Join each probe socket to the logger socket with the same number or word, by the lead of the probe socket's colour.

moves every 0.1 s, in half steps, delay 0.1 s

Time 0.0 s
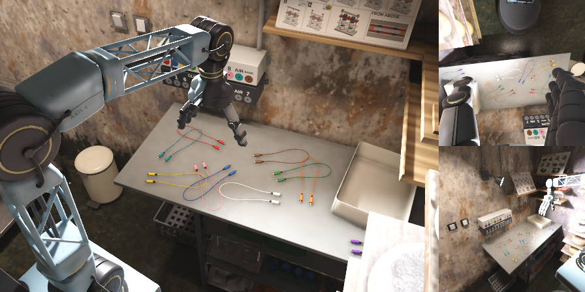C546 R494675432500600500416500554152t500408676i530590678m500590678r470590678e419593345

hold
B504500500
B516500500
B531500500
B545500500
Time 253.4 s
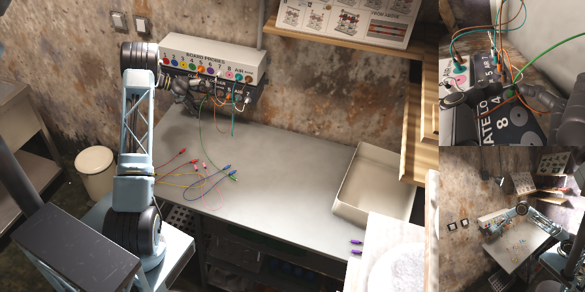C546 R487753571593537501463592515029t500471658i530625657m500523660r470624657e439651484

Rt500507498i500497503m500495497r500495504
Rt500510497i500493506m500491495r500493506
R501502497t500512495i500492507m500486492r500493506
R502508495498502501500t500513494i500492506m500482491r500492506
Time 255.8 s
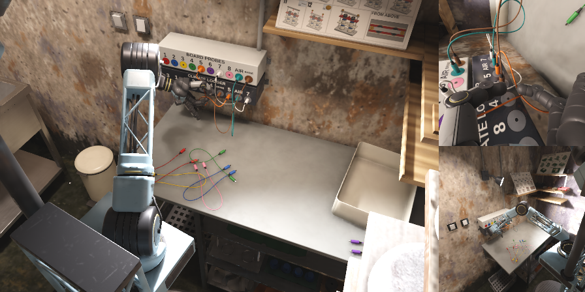C546 R488755569593537500463592514016t500480658i530625657m500519660r470622659e440652484

Rt500503500m500495500
Rt500503500m500495500
Rt500504500m500495500
Rt500504500m500495500
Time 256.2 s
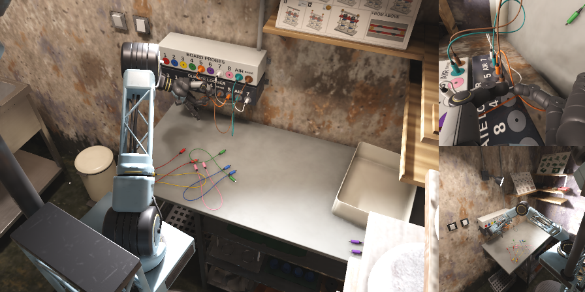C546 R488755569593537500463592514007t500483659i530625657m500513660r470622660e440652484

Rt500504499m500495499
Rt500505499m500495499
Rt500505499m500495500
Rm500495500
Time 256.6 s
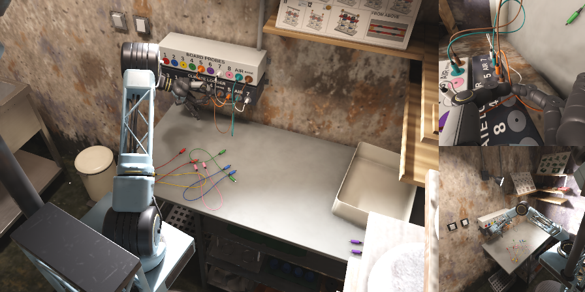C546 R488755569593537500463592514000t500487658i530625657m500508660r470622660e440652484

Rt500505500m500495500
Rt500505499m500495499
Rt500506499
Rt500504498m500496497
R500496500t500509493i500497502m500484489r500500499
R500492504t500516488i500494505m500474481r500497502
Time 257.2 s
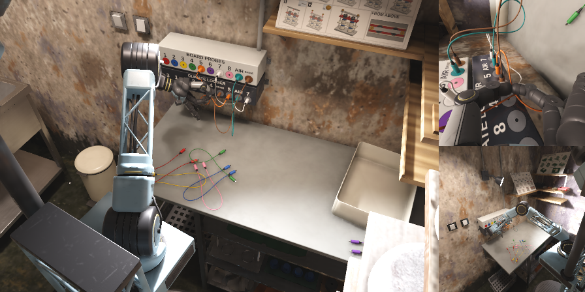C546 R488755569593537500463592514000t500490660i530625657m500508662r470622660e440652484

R498490507t500520485i500492507m500468475r500493505
R500494506t500519486i500492506r500494505
R502498506i500492506r500496503
R503500507i500492506r500498501
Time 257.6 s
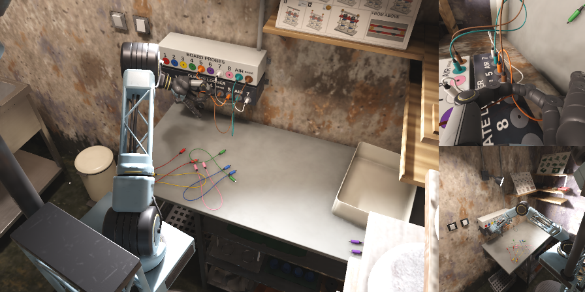C546 R488753571593537500463592514000t500491658i530616664m500507661r470611668e439652484

R503500507i500492505r500498501
R503500507i500492505
R503500507i500493504
R503500507i500493504
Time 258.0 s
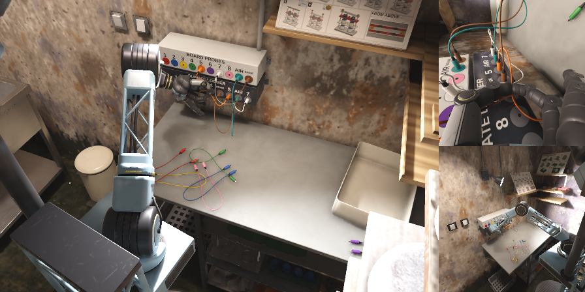C546 R488753572593537499463592514000t500491658i530606671m500507661r470604673e440653485

R502500506i500493504r500504497
Ri500494503
Ri500496502
Ri500497501
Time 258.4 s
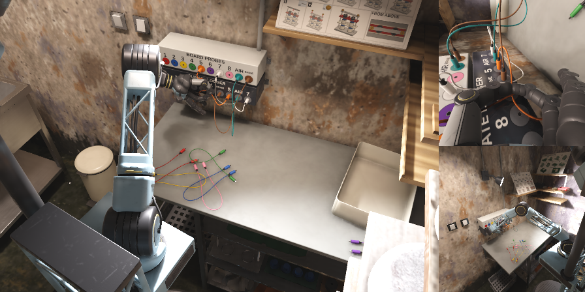C546 R488754573593537500463592514000t500491658i530599675m500507661r470602674e440654486

Ri500497501
Ri500497501
Ri500498501
Rt500516488i500502499m500473479r500503498
Rt500504494i500514493m500489490r500513492
Rt500489500i500517491m500508497r500520485
Rt500485500i500520487m500515499r500519486
Rt500485501i500515489m500516501r500512491
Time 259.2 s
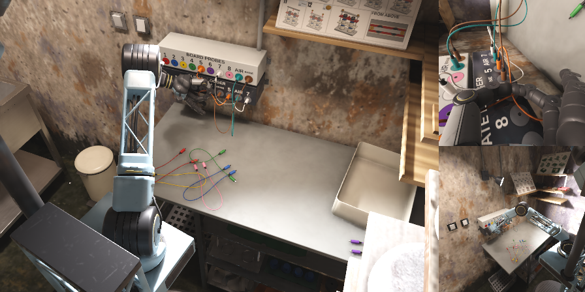C546 R488754573593537500463592514000t500489657i530606671m500507659r470609670e440654485

Ri500512490m500511502
Rt500494500i500509493r500505496
Rt500496500r500505496
Rr500505495
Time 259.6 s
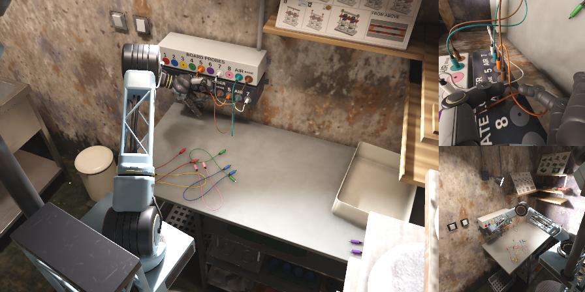C546 R489754573593537500463592514024t500475658i530622659m500522660r470620661e440654485

Rt500498500r500504496
Rt500499500r500504496
hold
Rt500501500
hold
Rt500502500
R489498494
R473494485e494490496
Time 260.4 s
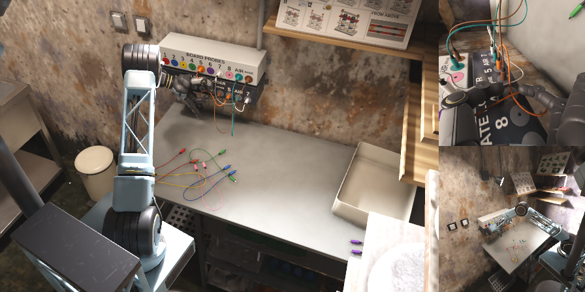C546 R488754573593537500463592514025t500474657i530625657m500523660r470621660e440654485

R456484465e490474485
R448472439t500501501e483452468
R446454416e480430450
R451430407e483416436
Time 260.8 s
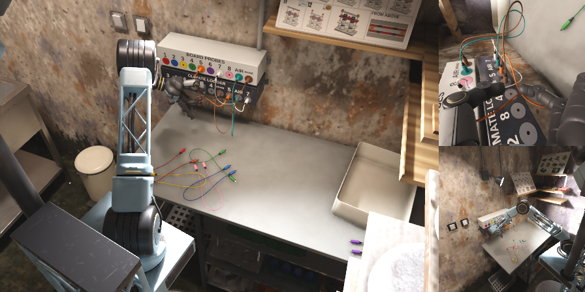C546 R479750564593537500463592514024t500475658i530625657m500523660r470621660e437648482

R461412410r500505496e489412427
R467402416
R463404411
R456414397r500501499
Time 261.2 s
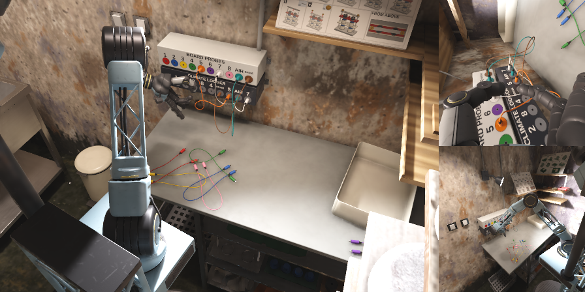C546 R471731546593537501463592514024t500476658i530625657m500523660r470625657e435630467

R472450389500516506500
R507502390503536518500
R539542401507554529500
R552558409510566532500
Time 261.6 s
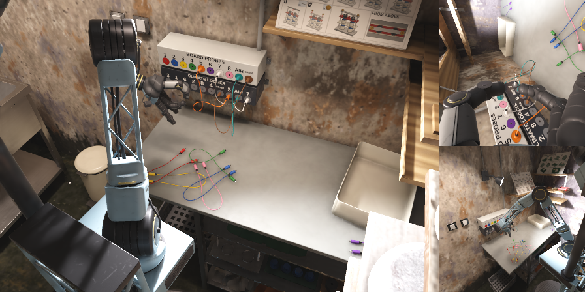C546 R468726523589545488458588522024t500476658i530625657m500523660r470625656e434617451

R555562410517570532500
R556566414521570532500
R560566417525570531500
R559564421528568528500
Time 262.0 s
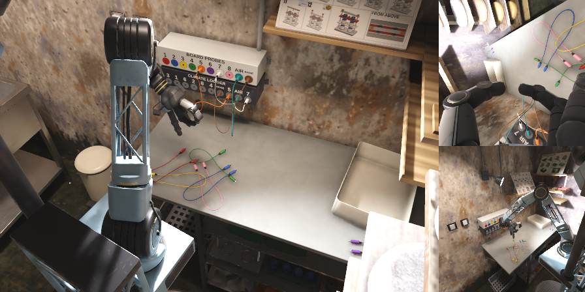C546 R478739504563566459458574553024t500476658i530625657m500523660r470625657e444615449

R560564427530568523500
R559564432533568517500
R561564437534568515500
R561562442537568511500e559488458
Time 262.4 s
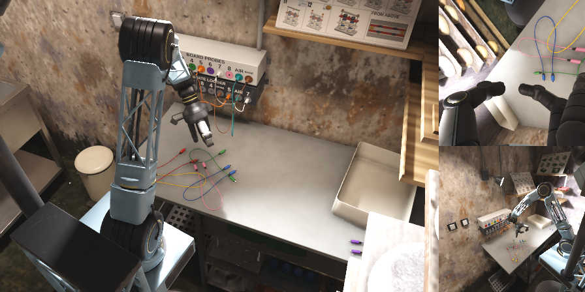C546 R489753489531582452483554582024t500476658i530625657m500523660r470625657e456613442

R561562446537566507500e554490457
R559564453537566503500
R558566467538566498500
R555566483538566494500
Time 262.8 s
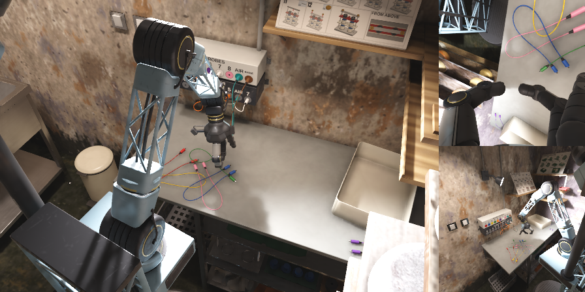C546 R501767478507594467525530592024t500476658i530625657m500523660r470625657e467611435

R549568505539562489500
R536570533539558485500
R524566555533546485500
R518554564520526490500
